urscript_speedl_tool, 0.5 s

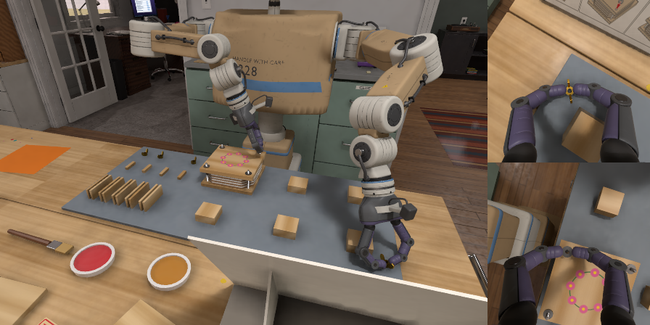R 53 398 767, 42 91 -2, -5 0 -100, 12, tips 0 -17 130, 0 12 131. L 288 472 398, 14 86 -49, -96 0 -27, 9, tips 0 14 130, 0 -11 130. Base. Camera 482, 0 50 87, 100 0 0

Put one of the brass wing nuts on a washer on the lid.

speedl(in_tool([-0.001, 0.000, 0.002, 0.00, 0.00, 0.00]), a=5) # right
rq_move(255) # right
set_thumb([0.000, 0.000, 0.000]) # right
set_index([0.000, 0.000, 0.000]) # right
speedl(in_tool([0.007, 0.001, -0.010, 0.00, 0.00, 0.00]), a=5) # left
rq_move(255) # left
set_thumb([0.000, 0.000, 0.000]) # left
set_index([0.000, 0.000, 0.000]) # left
set_base([0.000, 0.000, 0.000])
